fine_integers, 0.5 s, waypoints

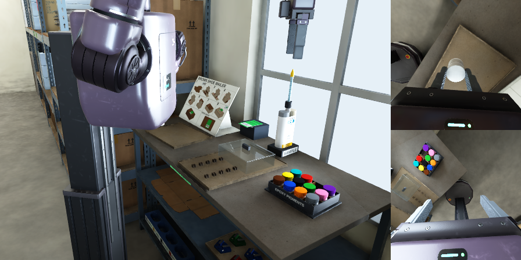R 442 28 541, 0 0 -100, 0 -100 0, 110. L -109 745 115, -1 0 -100, 29 96 0, 41. Base. Camera 325 -746 608, -15 93 -35, 99 16 1
44229,2775,54089,31387,8,-23,11000,-10942,74472,11495,-4578,-31011,-29,4077,0,0,0

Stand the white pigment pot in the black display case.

44287,2775,54067,31397,10,-39,11000,5453,63580,13369,-9229,-30043,45,3088,9,-15,-6
